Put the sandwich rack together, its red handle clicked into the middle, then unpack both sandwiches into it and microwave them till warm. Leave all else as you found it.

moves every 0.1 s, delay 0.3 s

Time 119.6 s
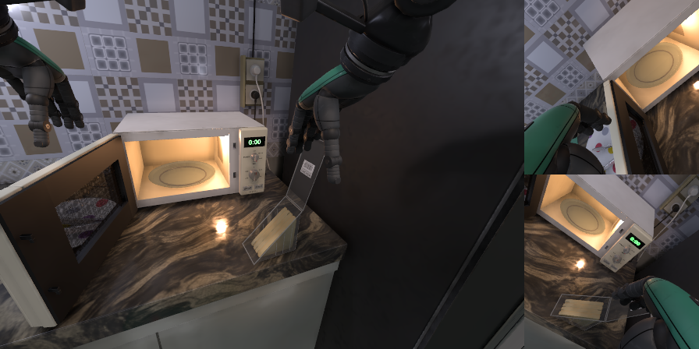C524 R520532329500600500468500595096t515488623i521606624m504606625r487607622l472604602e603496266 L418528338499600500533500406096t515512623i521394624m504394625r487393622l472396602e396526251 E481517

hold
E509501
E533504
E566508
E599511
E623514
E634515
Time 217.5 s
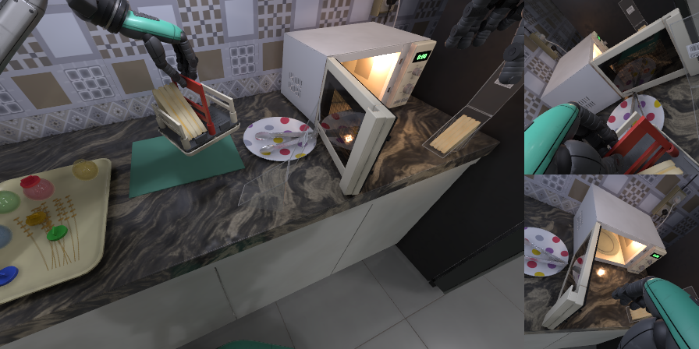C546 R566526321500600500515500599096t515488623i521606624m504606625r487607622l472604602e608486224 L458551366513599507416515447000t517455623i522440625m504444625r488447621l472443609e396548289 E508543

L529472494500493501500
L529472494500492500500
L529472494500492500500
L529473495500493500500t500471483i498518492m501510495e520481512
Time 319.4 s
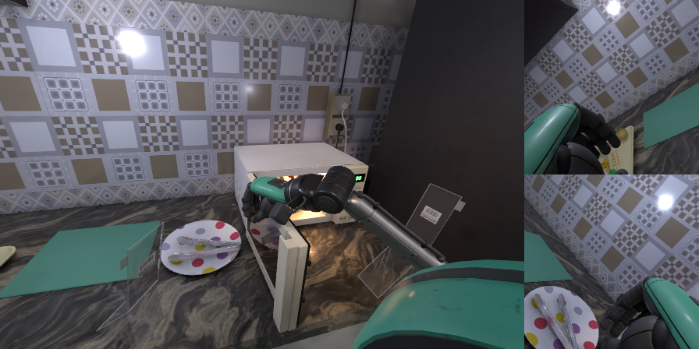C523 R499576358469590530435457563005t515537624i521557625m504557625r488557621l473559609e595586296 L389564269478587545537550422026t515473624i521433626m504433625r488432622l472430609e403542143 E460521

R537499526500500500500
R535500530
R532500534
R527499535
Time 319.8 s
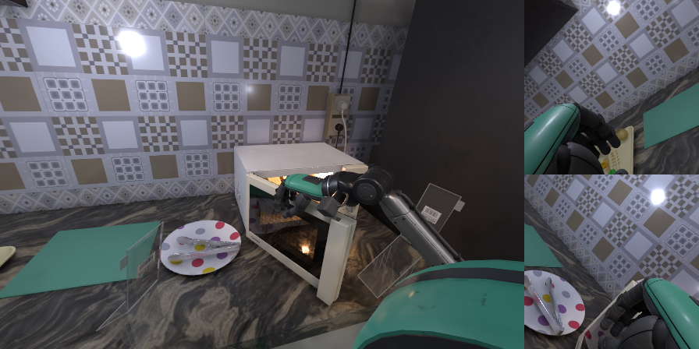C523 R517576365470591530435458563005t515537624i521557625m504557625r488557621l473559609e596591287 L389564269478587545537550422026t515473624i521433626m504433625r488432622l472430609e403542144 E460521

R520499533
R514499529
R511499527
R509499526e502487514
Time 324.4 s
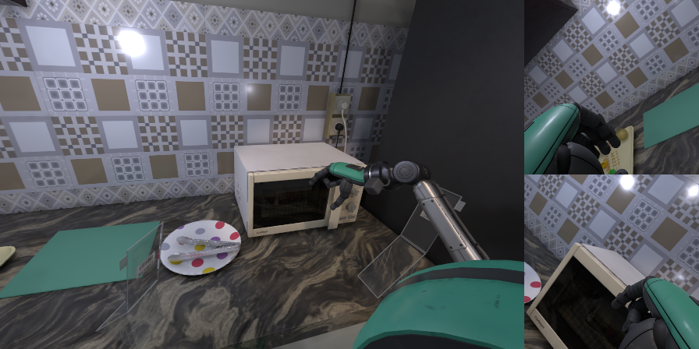C523 R546576385468588536446452569048t515504624i515591626m506544574r490541566l478539560e595592286 L389564269478587545537550422026t515473624i521433626m504433625r488432622l472430609e403542143 E460521

R522501497503516508500t500501500i500497500m500499500r500500501l501500500
R522501505503516508500t499500500i500495500m500500501
R522501512503515508500t500506500i500491500m500500499r500499500
R522501519503515508500t501519497i501481498m500500497r500500497l500500498
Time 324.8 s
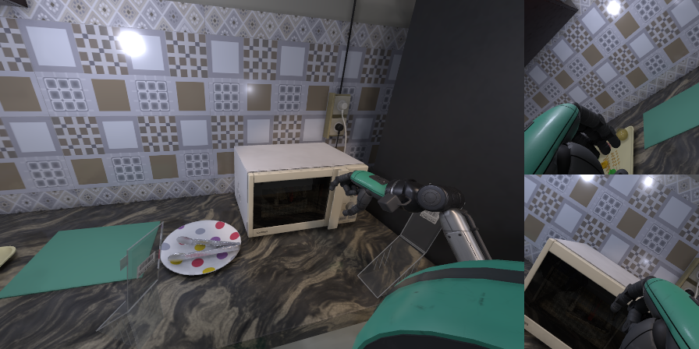C523 R556576378467582547469444577037t515513624i515586625m506544574r490541565l478539559e590601272 L389564269478587545537550422026t515473624i521433626m504433625r488432622l472430609e403543144 E460521

R522501523503516508500t500498500i499500500m500501500r500499500l500501500
R522501524503516508500m500500501r500500501l500500501
R522501524503516508500m500500502
R522500524503516508500i500503500
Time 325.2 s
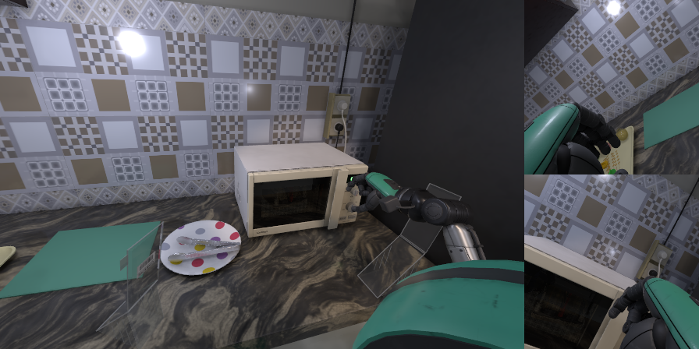C523 R565577383470576558495438578021t515522624i516573625m506543573r490540565l479539559e584606270 L389564269478587545537550422026t515473624i521433626m504433625r488432622l472430609e403543144 E460521

R522501523503516508500
R521502523503517508500
R519504522503517508500
R517508519503516507500
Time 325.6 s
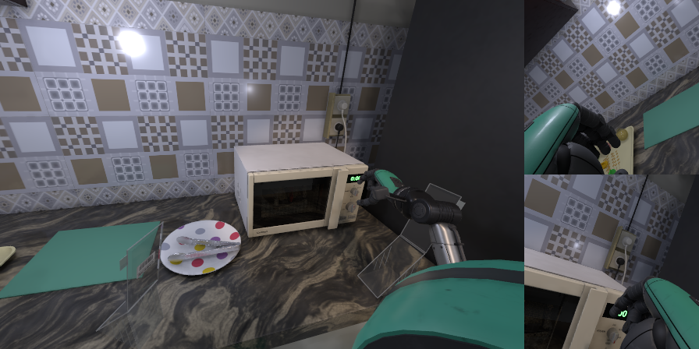C523 R575577394475570567521436574033t515514624i514580625m506543574r490540566l479539560e578609276 L389564269478587545537550422026t515473624i521433626m504433625r488432622l472430609e403542144 E460521

R514513516503516508500
R510517512503516508500
R507521509503516508500
R504526506503517508500
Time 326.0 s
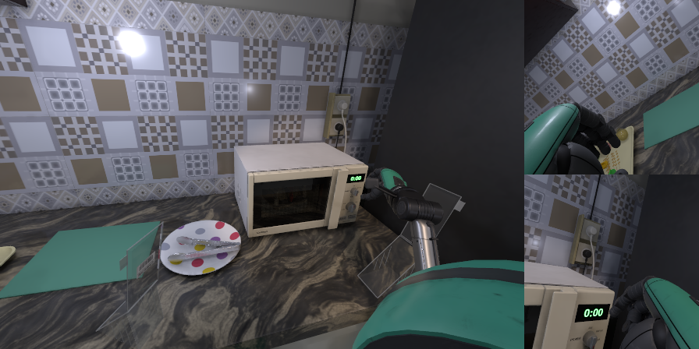C523 R584578403484564575545437563033t515513624i515580625m506543574r490540566l479539560e567612284 L389564269478587545537550422026t515473624i521433626m504433625r488432622l472430609e403542143 E460521

R501530504503517508500
R499533502503516508500
R498534500502516507500e446492506
R498531500502514507500e455490506
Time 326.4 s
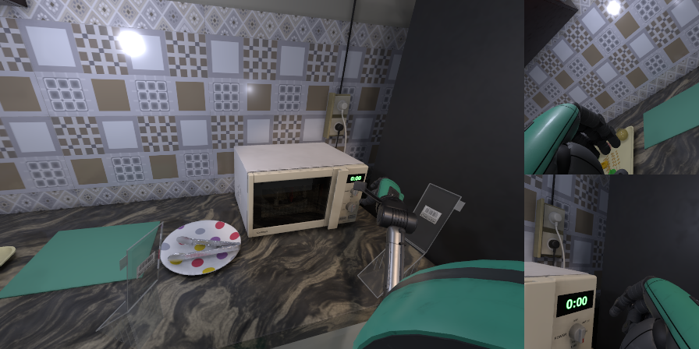C523 R588587408495559580566442547033t515513624i515580625m506543574r490540566l479539560e548614288 L389564269478587545537550422026t515473624i521433626m504433625r488432622l472430609e403542143 E460521

R498525500502512505500e466490506
R498514500501507503500
hold
R500500500
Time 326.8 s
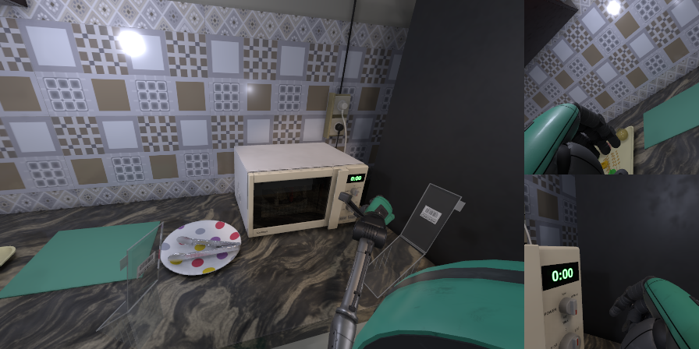C523 R588600408506556583581448529033t515513624i515580625m506543574r490540566l479539560e527612290 L389564269478587545537550422026t515473624i521433626m504433625r488432622l472430609e403542143 E460521

hold
R500501502
R500503510e504498506
R500506518499500500500e508497511
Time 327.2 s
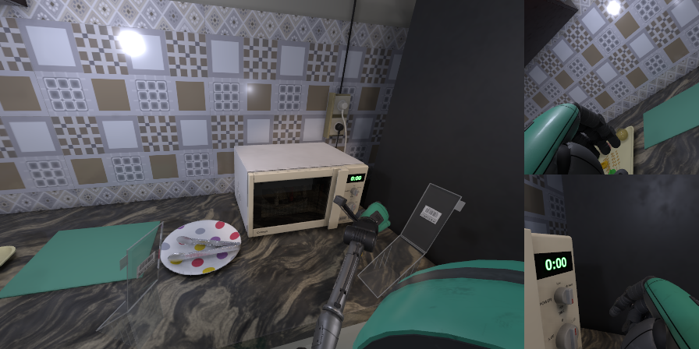C523 R587604408510555583584450523033t515513624i515580625m506543574r490540566l479539560e522610291 L389564269478587545537550422026t515473624i521433626m504433625r488432622l472430609e403542143 E460521

R500508524e505493517
R499510526e500489521
R499509525
R499508522
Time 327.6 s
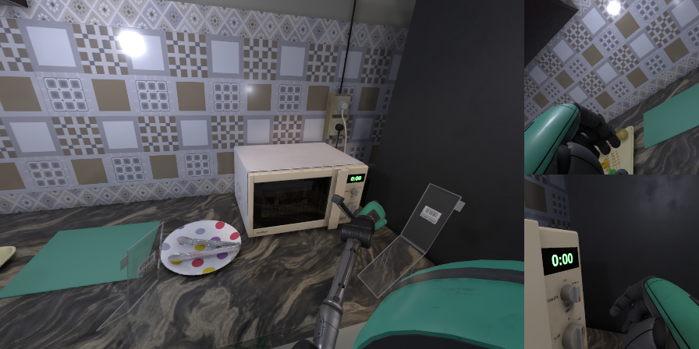C523 R587606414510556582583450524033t515513624i515580625m506543574r490540566l479539560e524610294 L389564269478587545537550422026t515473624i521433626m504433625r488432622l472430609e403542144 E460521

R499507517
R499504512
R500502506
hold
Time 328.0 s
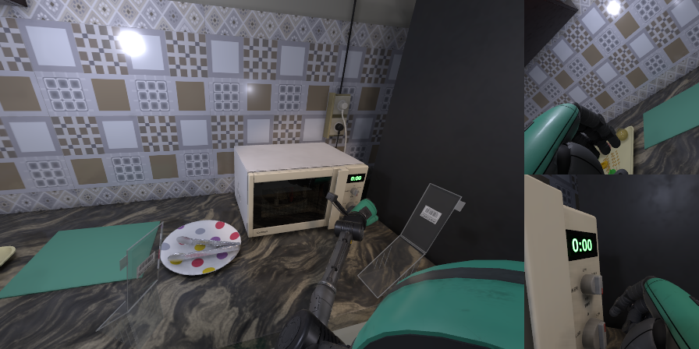C523 R587610424510556582583450524033t515513624i515580625m506543574r490540566l479539560e523604303 L389564269478587545537550422026t515473624i521433626m504433625r488432622l472430609e403542143 E460521

hold
Rt500504500i500497500
Rt500510500i500491500
Rt500503500i500498500
Rt501510499i501491499m500500498r500500498l500501498
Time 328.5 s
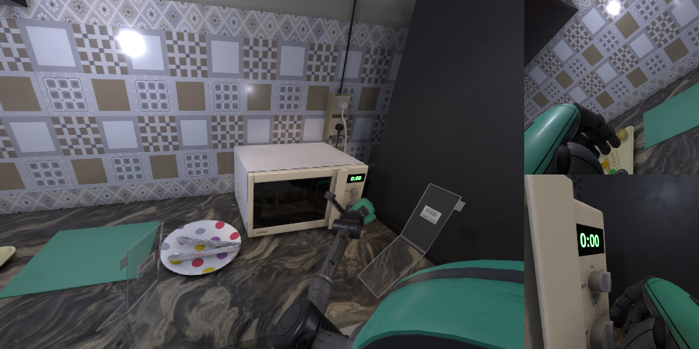C523 R587611426510556582583450524033t515513624i515580625m506543574r490540566l479539560e523602306 L389564269478587545537550422026t515473624i521433626m504433625r488432622l472430609e403542143 E460521

Rt500502500i500496500m499500500r500501500l500500499
Rt500503500i500495500m500500501r500500501
Rt500502500i500497500m500500501r500500501
Rt501511498i501489498m500500498r500500498l501500499
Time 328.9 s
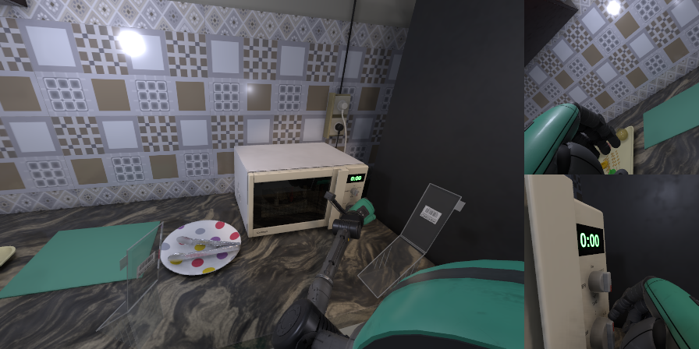C523 R587611426510556582583450524020t515522624i515572625m506543573r490540565l478539559e523602306 L389564269478587545537550422026t515473624i521433626m504433625r488432622l472430609e403542143 E460521

Rt501518495i502482495m500500497r500500497l501501497
Rm500500497r500500497
Rt501517496m500500497r500500497l501500497
Rt501514497i502486496m500500497r500500497l500500498
Rt501513498i502488497m500500497r500500497l500500498
Rt501511498i502489498m500500497r500500497l500500498
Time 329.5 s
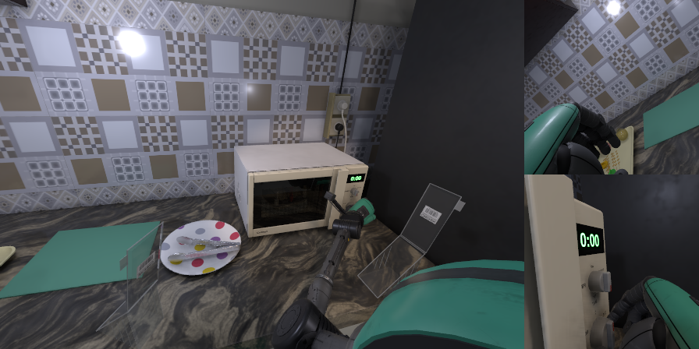C523 R587611426510556582583450524016t515525624i515568625m506543571r490540563l479540557e523602306 L389564269478587545537550422026t515473624i521433626m504433625r488432622l472430609e403542143 E460521

Rt501510498i501491498m500500497l500501498
Rt501508498i501493498m500500497r500501497l500501498
Rm500500497
R500500500500500501500t501507499m500501498l500501499
